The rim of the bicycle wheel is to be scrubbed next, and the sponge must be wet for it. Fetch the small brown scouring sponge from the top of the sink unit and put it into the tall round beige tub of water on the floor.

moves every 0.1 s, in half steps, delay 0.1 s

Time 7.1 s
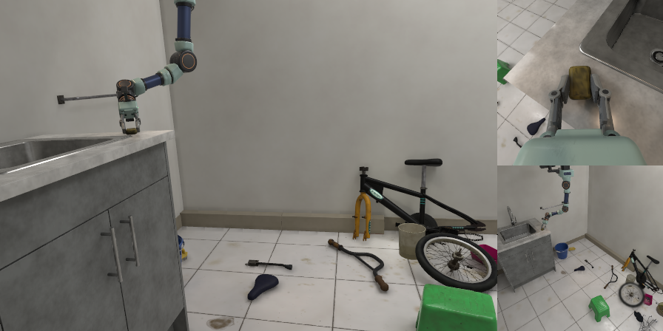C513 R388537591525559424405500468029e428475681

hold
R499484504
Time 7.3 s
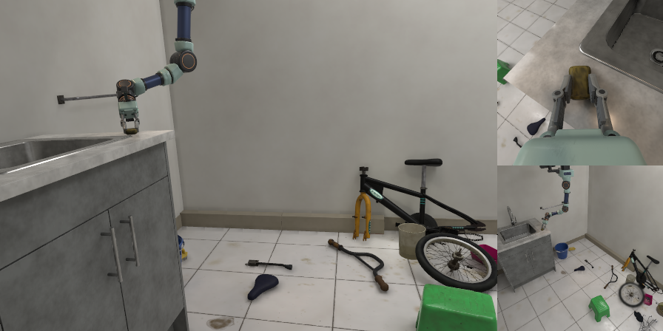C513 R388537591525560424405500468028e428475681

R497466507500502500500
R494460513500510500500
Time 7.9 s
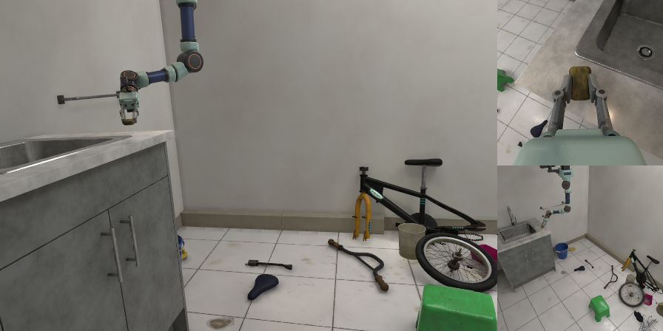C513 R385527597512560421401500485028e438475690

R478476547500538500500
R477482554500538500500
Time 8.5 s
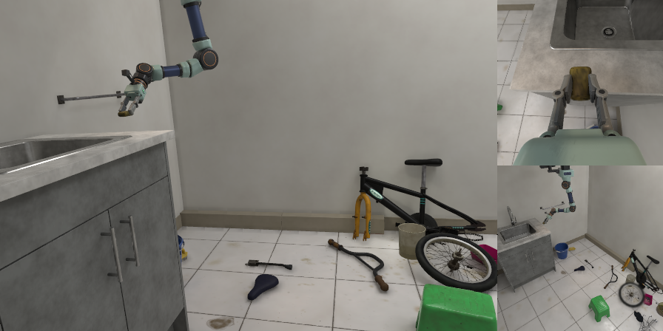C513 R378521615479560423403500526028e456472699

R469494577500538500500
R467496579500538500500
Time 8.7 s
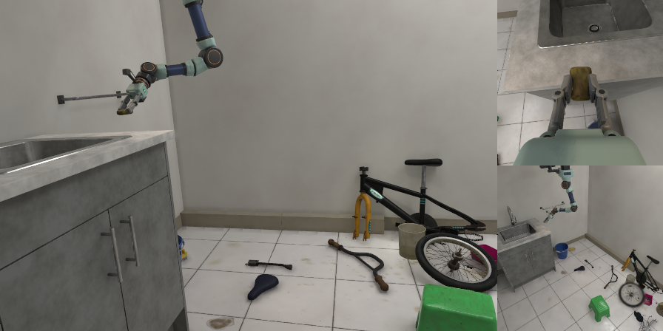C513 R374520623469560426408500539028e461471700

R468500582502538501500
R467502583502538501500
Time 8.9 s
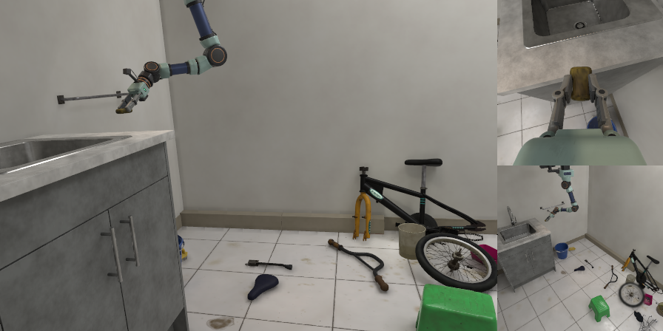C513 R371519632459560431414501552028e466469698

R465502585500538500500
R466504588500538500500
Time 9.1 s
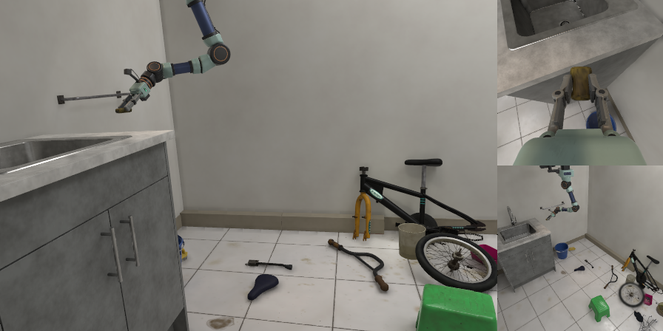C513 R368519639452560436420500560028e468468697

R466506588503536500500
R467508589503538500500
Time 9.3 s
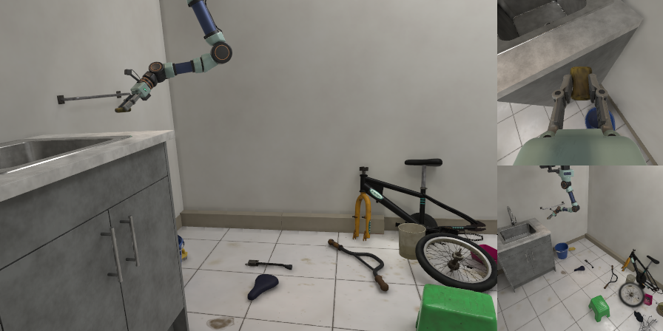C513 R364519650442560445432501573028e472467691

R466508591503538500500
R468510587503538500500
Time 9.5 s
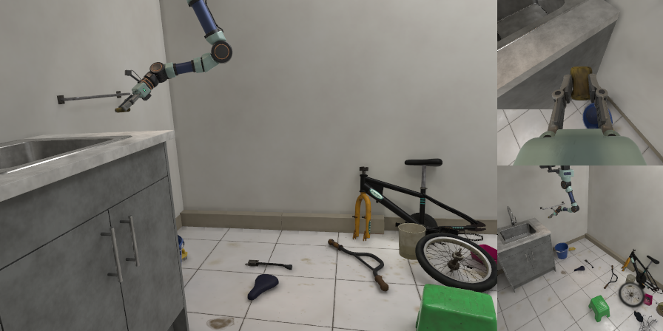C513 R360520660435560453442501582028e472467686

R467508586502538501500
R472508577502534501500
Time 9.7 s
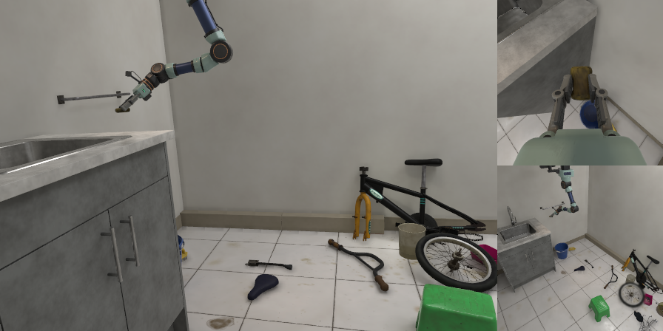C513 R358521667431560460451501587028e472467684

R476508562501528498500
R482508545501522498500
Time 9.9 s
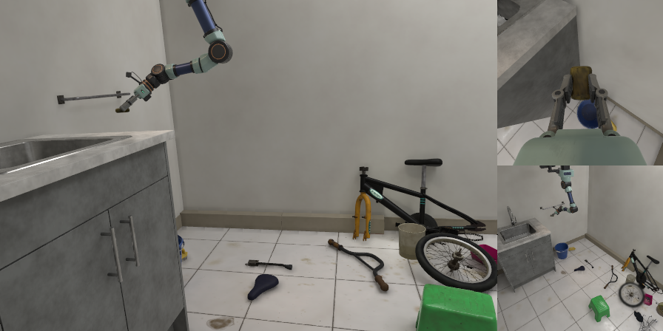C513 R354521677425560471465500593028e470468681

R488506531503516500500
R496502515
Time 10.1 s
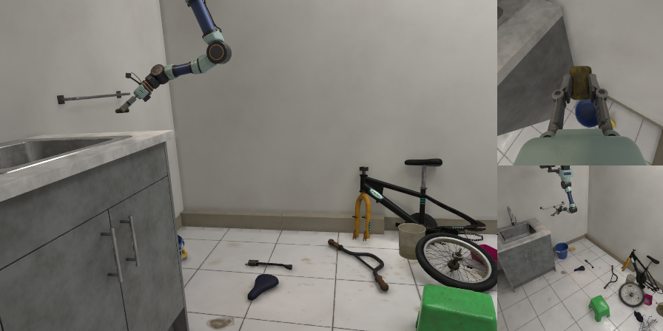C513 R352522681424560477471501596028e469468680

R499500504500502500500
hold
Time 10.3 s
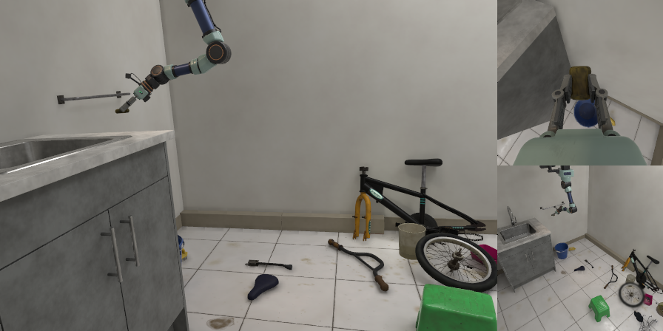C513 R352522682423560479473500596028e469468680

hold
hold
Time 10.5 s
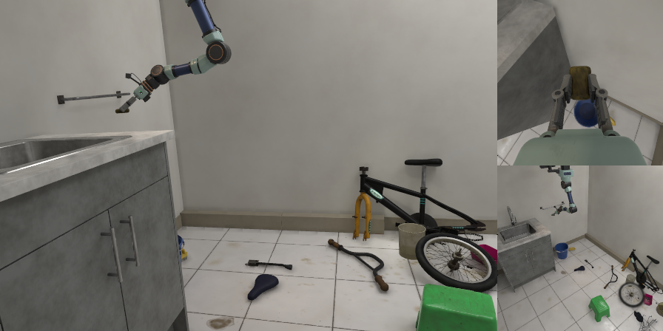C513 R352522682423560479473500596028e469468680

B499500497
B497500492
B494500486
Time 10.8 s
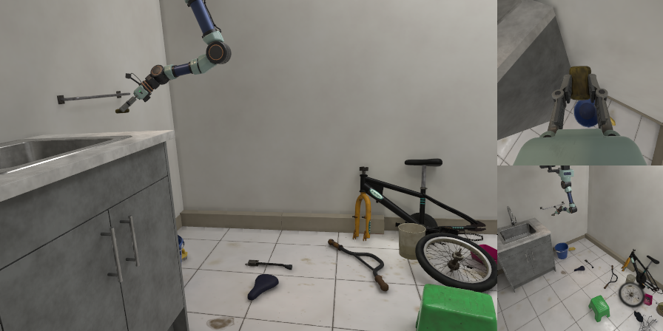C513 R352522683423560479474500596028e469468680

B491499480
B489499474
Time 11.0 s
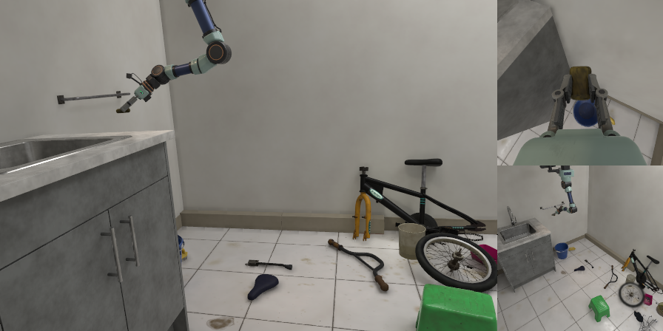C513 R353522686423560481476500597028e470468681

B487499468
B485499463
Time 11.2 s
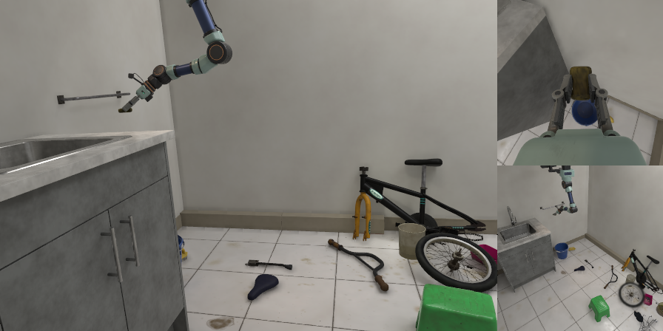C513 R354522692422560484480500598028e471468682

B482499458
B480499452
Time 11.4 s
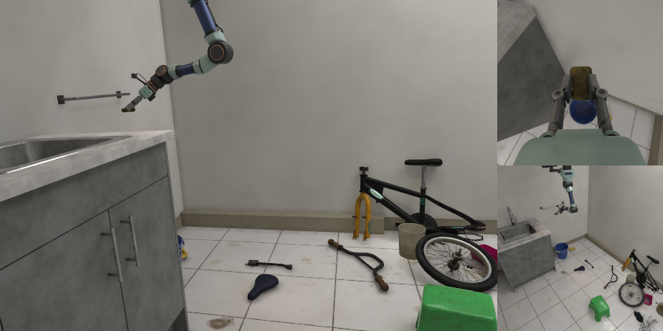C513 R355522700421560489486500599028e472468683

B478498447
B476498442
